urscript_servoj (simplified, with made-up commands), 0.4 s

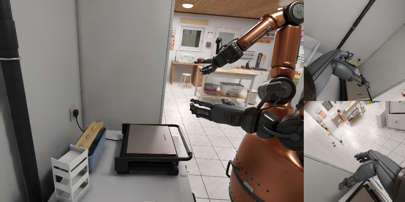R joints 13 -12 14 145 -88 73 -130, 311 -398 506, 75 -60 -28, -65 -61 -45, 81, tips 13 -10 103, 18 89 104, 3 90 105, -11 90 102. L joints 13 15 1 145 -62 -61 96, 407 65 464, 14 -99 -4, -99 -15 9, 81, tips 13 10 103, 18 -89 104, 3 -89 105, -11 -90 102. Torso joints 321. Camera 603 560 630, -5 -94 -33, -100 2 8
right: servoj([0.2266, -0.2159, 0.2421, 2.5271, -1.5412, 1.2723, -2.2756])
right: rq_move(0)
right: set_thumb([0.013, -0.010, 0.103])
right: set_index([0.018, 0.089, 0.104])
right: set_middle([0.003, 0.090, 0.105])
right: set_ring([-0.011, 0.090, 0.102])
left: servoj([0.2271, 0.2566, 0.0126, 2.5385, -1.0762, -1.0563, 1.6755])
left: rq_move(0)
left: set_thumb([0.013, 0.010, 0.103])
left: set_index([0.018, -0.089, 0.104])
left: set_middle([0.003, -0.089, 0.105])
left: set_ring([-0.011, -0.090, 0.102])
set_torso([0.321])

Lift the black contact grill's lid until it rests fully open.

right: servoj([0.2408, -0.1653, 0.1876, 2.5217, -1.5156, 1.1155, -2.1641])
left: servoj([0.2272, 0.2573, 0.0125, 2.5387, -1.0761, -1.0569, 1.6746])
